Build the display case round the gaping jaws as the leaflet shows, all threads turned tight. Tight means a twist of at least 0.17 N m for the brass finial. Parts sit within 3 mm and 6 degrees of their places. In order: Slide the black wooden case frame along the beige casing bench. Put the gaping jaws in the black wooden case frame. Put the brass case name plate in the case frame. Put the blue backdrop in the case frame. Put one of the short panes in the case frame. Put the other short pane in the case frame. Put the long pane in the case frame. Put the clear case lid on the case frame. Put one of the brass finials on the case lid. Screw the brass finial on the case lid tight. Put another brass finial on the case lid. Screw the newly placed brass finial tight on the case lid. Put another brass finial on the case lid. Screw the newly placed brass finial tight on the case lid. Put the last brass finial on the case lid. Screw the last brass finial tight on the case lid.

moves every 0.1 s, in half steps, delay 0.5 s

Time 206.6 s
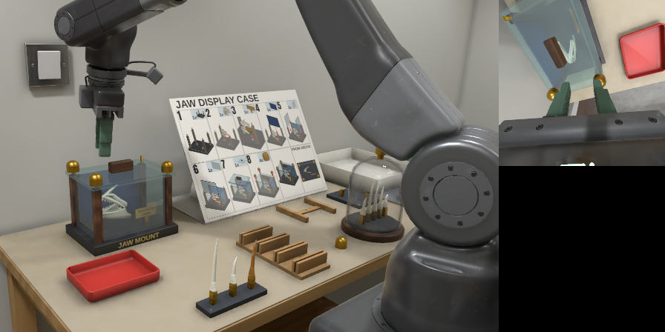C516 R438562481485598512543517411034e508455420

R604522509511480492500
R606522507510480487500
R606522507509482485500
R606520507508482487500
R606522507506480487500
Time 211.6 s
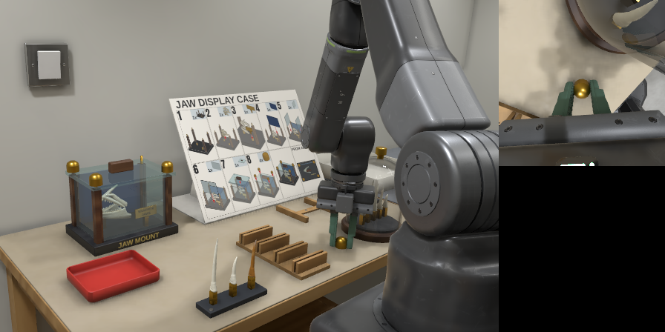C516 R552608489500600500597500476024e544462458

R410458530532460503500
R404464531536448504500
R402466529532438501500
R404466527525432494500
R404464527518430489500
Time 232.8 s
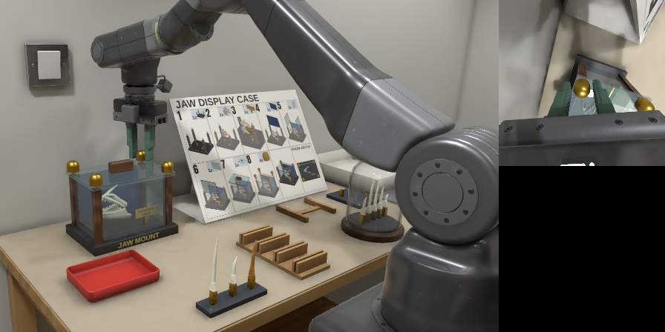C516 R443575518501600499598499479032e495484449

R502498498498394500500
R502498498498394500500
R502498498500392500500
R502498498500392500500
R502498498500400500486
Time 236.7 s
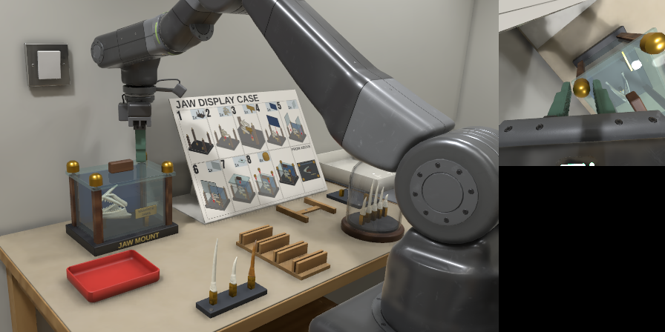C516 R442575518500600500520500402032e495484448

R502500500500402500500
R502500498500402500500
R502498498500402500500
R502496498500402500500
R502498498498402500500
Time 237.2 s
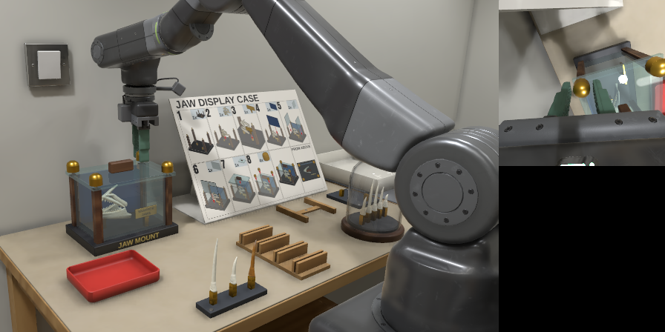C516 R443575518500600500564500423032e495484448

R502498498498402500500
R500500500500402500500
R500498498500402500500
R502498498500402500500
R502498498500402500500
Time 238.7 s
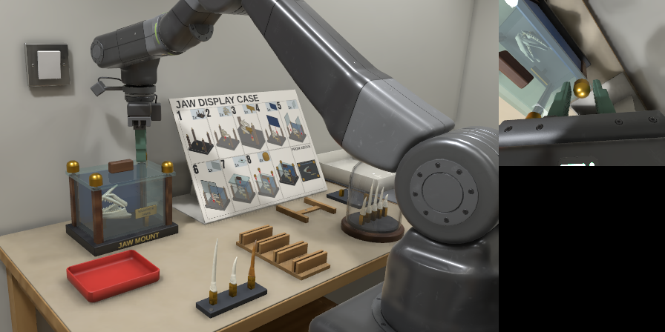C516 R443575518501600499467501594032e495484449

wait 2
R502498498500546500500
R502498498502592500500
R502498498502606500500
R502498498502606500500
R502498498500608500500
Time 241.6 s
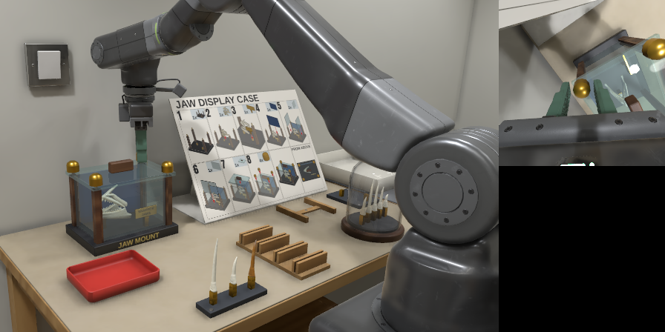C516 R443575518501600500526500403034e495484448

R544436453517500517510
R550438445519500517500
R550440445519500517504
R549442447519500517500
R547446451517500517500
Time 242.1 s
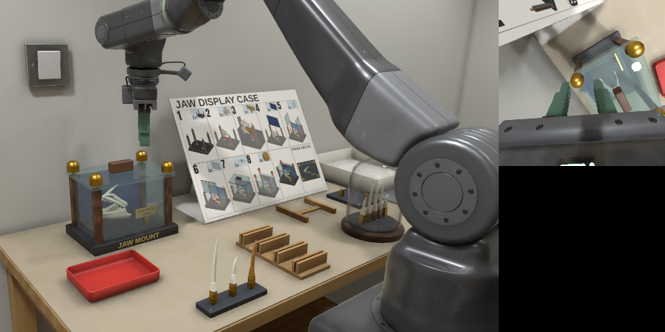C516 R446563515497600504526505404034e500475444

R537458461512500512500
R524472476509500508500
R510486487503500505500
hold
hold
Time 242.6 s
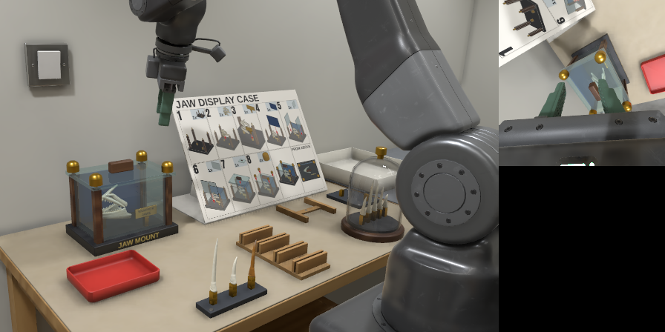C516 R460546499478595524523529407048e523447421

hold
hold
hold
hold
hold
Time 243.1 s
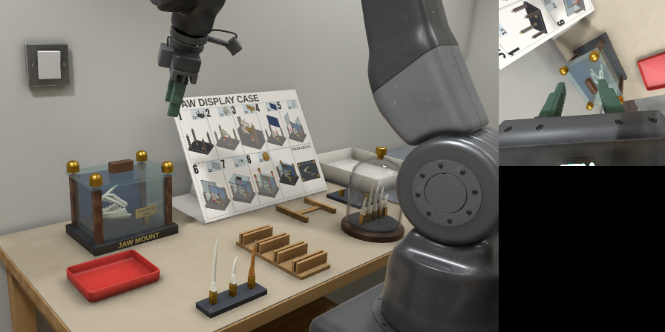C516 R463542496474593527522533408048e529443416

hold
hold
hold
hold
hold
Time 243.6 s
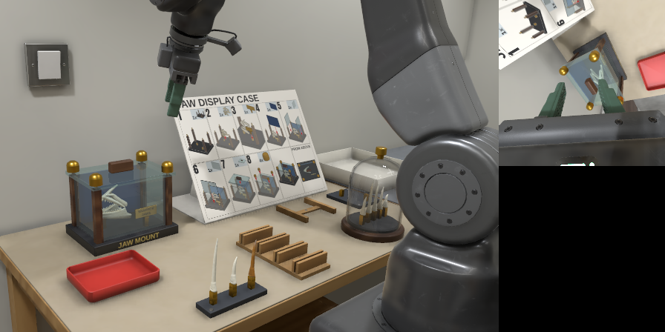C516 R463542496474593527522533408048e528443417

hold
hold
hold
hold
hold
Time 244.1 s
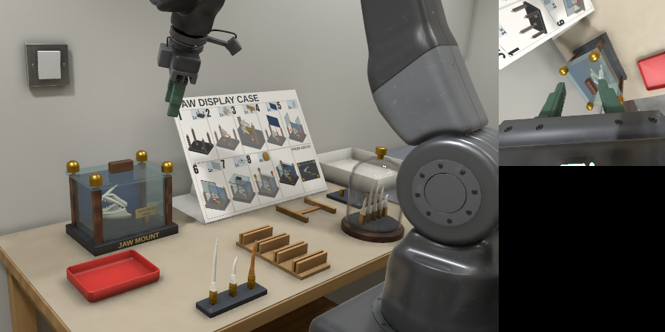C516 R463542496474593527522533408048e528443417

done
